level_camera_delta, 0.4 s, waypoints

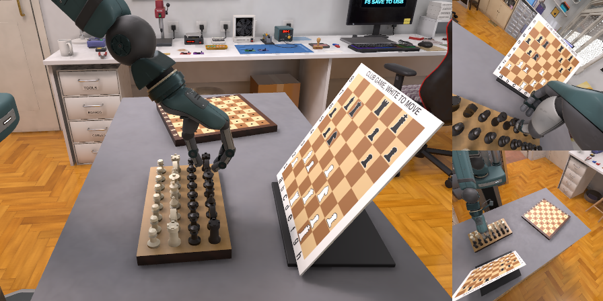R -33 311 558, 0 100 0, 98 0 -21, 18, tips 15 30 124, 24 63 126, 6 63 125. Camera 1274, 0 46 89, 100 0 0

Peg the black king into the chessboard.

R501545495500500500501t500500500i500500500m500500500
